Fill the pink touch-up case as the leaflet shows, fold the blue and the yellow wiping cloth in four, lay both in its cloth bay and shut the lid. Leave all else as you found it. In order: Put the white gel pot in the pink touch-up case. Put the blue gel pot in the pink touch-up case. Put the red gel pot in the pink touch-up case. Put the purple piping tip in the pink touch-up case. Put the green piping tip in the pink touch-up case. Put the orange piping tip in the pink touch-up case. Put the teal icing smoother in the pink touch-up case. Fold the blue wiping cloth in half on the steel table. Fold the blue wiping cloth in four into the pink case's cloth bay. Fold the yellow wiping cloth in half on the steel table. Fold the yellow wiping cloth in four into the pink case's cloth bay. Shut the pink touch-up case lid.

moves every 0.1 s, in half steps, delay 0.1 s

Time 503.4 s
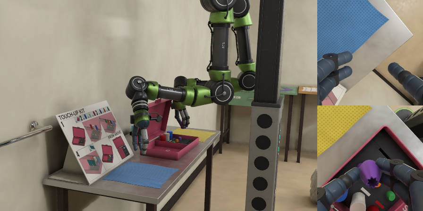C510 R534620766524597501547489412019t500480645i512516647m488516647e614552743 L485606604500600501534501406050t500534645i512467647m488467647e562554642

R480544509
R491522505
hold
hold
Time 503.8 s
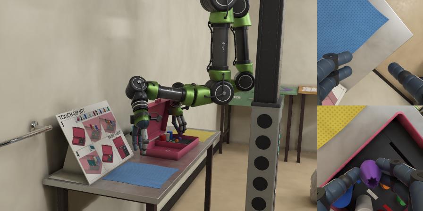C510 R531626767524597501547489413019t500480645i512516647m488516647e611553743 L485606604500600501534501406050t500534645i512467647m488467647e562554642

hold
hold
hold
R500500500
hold
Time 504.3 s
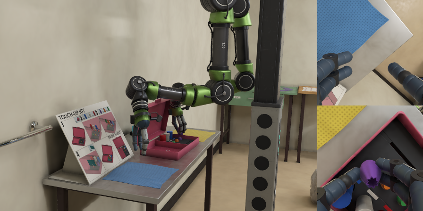C510 R531626767523597501547490413019t500480645i512516647m488516647e611553743 L485606604500600501534501406050t500534645i512467647m488467647e562554642

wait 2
R502500499
R502504499499500503500
R502508499498500504500
R502512499499500505500
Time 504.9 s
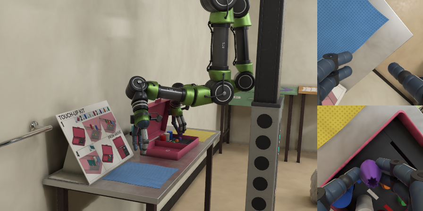C510 R531627767523597501547490413019t500480645i512516647m488516647e611553743 L485606604500600501534501406050t500534645i512467647m488467647e562554642

R502514499497500506500
R502514499
R502514499
R502516499
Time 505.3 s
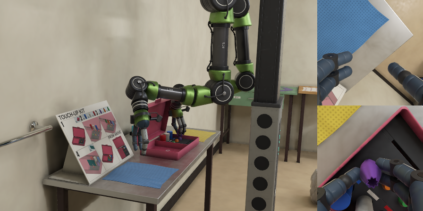C510 R531629767520598500548490413019t500480645i512516647m488516647e612553743 L485606604500600501534501406050t500534645i512467647m488467647e562554642

R502516499
R502516499
R502514499
R502514499
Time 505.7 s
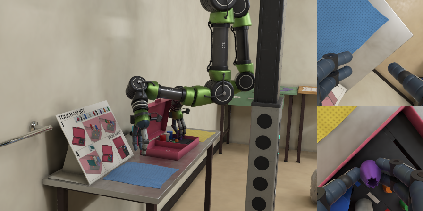C510 R531631767520598499548490413019t500480645i512516647m488516647e611553743 L485606604500600501534501406050t500534645i512467647m488467647e562554642

R502516499
R502516499
R502514499
R503510501
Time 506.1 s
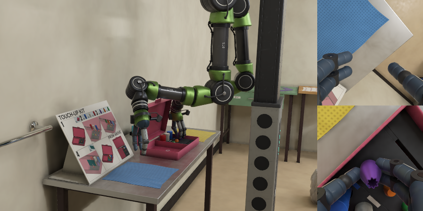C510 R531634767520598499548490413019t500480645i512516647m488516647e610553743 L485606604500600501534501406050t500534645i512467647m488467647e562554642

R502498499
hold
hold
hold
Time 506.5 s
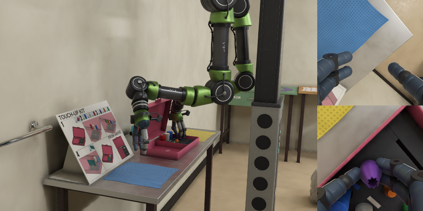C510 R531634767520598499548490413019t500480645i512516647m488516647e610553743 L485606604500600501534501406050t500534645i512467647m488467647e562554642

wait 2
Rt500508498i500493498m500493498 Lt500499500i500501500m500501500
Rt500502499i500498499m500498499
Rt500499500i500501500m500501500
Rt500498500i500502500m500502500
Rt500497500i500503500m500503500
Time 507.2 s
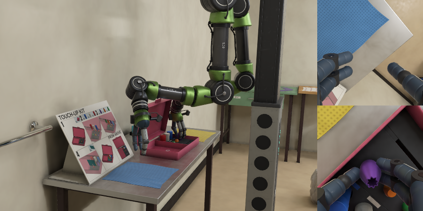C510 R531634767520598499548490413022t500478645i512518647m488518647e611553743 L485606604500600501534501406048t500533645i512468647m488468647e562554642

Ri500503500m500503500
Rt500498500
R503500501t500499500i500504500m500504500
R503494501t500501500 L499496510504502502500
R509468499t500500501 L481490546517510509500
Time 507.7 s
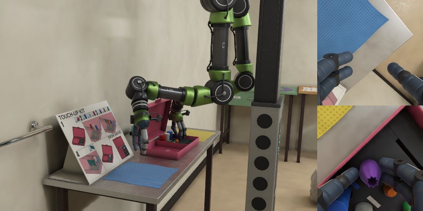C510 R531633767520598499548490413029t500476645i512523647m488523647e610553743 L485606605500600502533502406048t500533645i512468647m488468647e562554642

R516442504501504502500 L464482588531518517500
R530428524502522503500 L449474623541526522500
R545428550505544504500 L446470638546528524500
R561438580506570506500 L446464645547532521500
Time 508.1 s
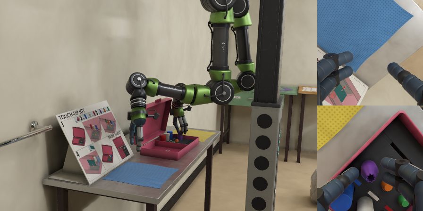C510 R534625770518598499540491409030t500475646i512523647m488523647e615552742 L478603620492598518522520405048t500533645i512468647m488468647e563554642

R570448600510586508500 L448462649545532518500
R577456615510596508500 L452462651543534514500
R577460620512600509500 L453464653541536511500
R579460623512602509500 L455464653539538507500
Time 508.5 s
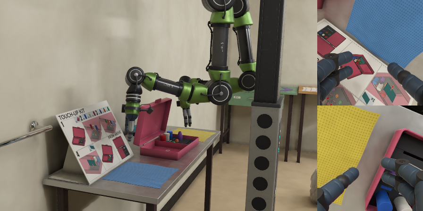C510 R544617786512599495494496400030t500475646i512523647m488523647e615552736 L470597643489590541503542409048t500533645i512468647m488468647e560554641

R579460623511604507500 L457466657534540503500
R582460624511604507500 L461468659528542500500
R582460624511604507500 L467470661521544500500
R580460625511604507500 L472470662516546500500
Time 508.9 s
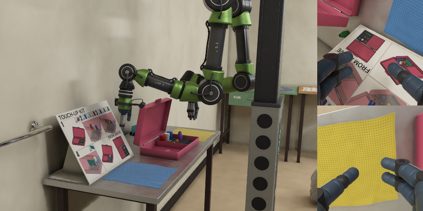C510 R556611805504600496443499418030t500475646i512523647m488523647e607553734 L463593668499583556484555418048t500533645i512468647m488468647e551554642

R575464616511596507500 L479470663512546500500
R556474583509570504500 L487470660505548501500
R534484547 L497472657502548503500
L504476653499550505500
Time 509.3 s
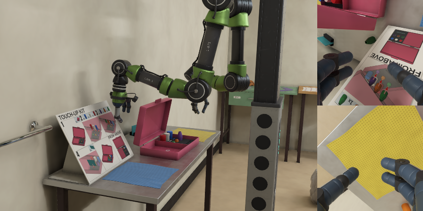C510 R564607819499600499415499448030t500475646i512523647m488523647e599554740 L460588692513581558464558427048t500533645i512468647m488468647e539552647

R506496506502506499500 L510486647493550508500
L511506649485554511500
L511530646479556515500
L508560629471556517500
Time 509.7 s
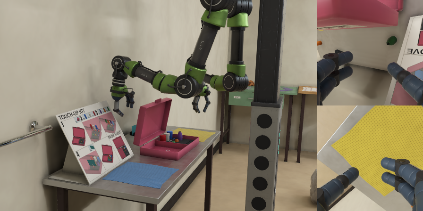C510 R565606820500600500413500450030t500475646i512523647m488523647e599554740 L461589715524585547442551436048t500533645i512468647m488468647e531549657

L505582604463554519500
L499604570457552521500
R503498498 L495616540455552522500
L494624510452552521500
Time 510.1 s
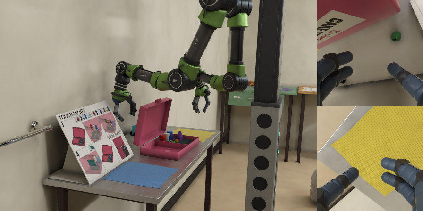C510 R565607821500600500413500450030t500475646i512523647m488523647e599554740 L461603729526595520422533447048t500533645i512468647m488468647e526544669

L495624487451552519500
L497614471455550517500
L500596465461544513500
L502562471475530508500
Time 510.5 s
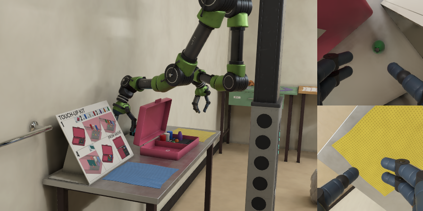C510 R565606821500600500413500450030t500475646i512523647m488523647e599554740 L460622726519598490408514465048t500533645i512468647m488468647e523540677

hold
L501512490
L501504495
hold
